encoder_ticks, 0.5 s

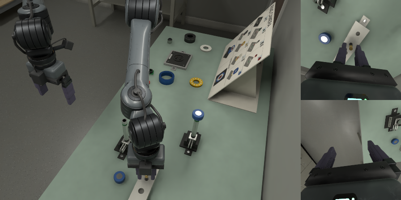R joints 10 -8 -43 84 6 -97 38, 385 70 1048, 0 0 -100, 0 100 0, 94. L joints 15 0 23 61 21 -74 -22, 458 399 913, 0 0 -100, -34 94 0, 27. Torso joints 726. Base. Camera 761 533 1563, -65 -26 -72, -38 92 0
2160,1952,1555,3000,2116,948,2481,94,2215,2048,2309,2744,2282,1208,1797,27,726,0,0,2048

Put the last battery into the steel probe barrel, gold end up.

2160,1952,1556,3000,2116,948,2481,94,2220,2048,2314,2727,2277,1220,1799,0,726,0,0,2048
